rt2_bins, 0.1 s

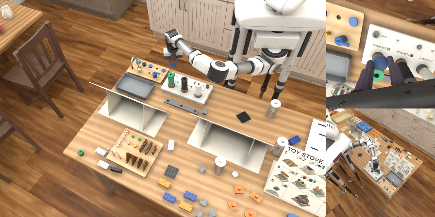R 172 -541 1021, 0 -1 -100, -16 99 -1, 28. Base. Camera 1329 -351 2249, -55 -14 -82, -14 99 -8

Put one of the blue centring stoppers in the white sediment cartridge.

0 139 143 132 128 128 116 255 128 128 128
